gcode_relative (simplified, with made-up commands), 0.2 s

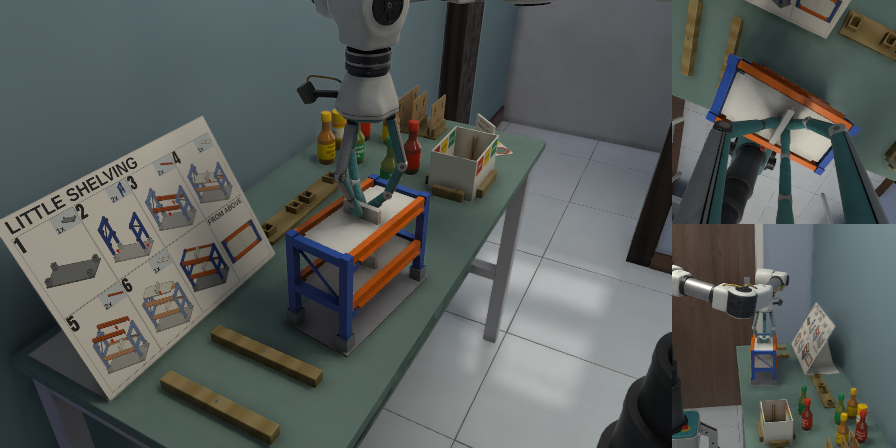R 475 -51 178, -2 4 -100, -12 -99 -3, 6, tips 0 -14 199, 6 5 198, -4 5 198. Base. Camera 125 614 636, 43 -72 -55, -86 -51 0

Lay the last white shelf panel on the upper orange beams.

G91 G1 X0.2 Y0.1 Z0.6 A0.0 B0.0 C0.0 S8.4
M100 (thumb) 0.0 -5.8 1.4
M100 (index) 4.2 4.0 1.1
M100 (middle) -4.2 4.6 1.2
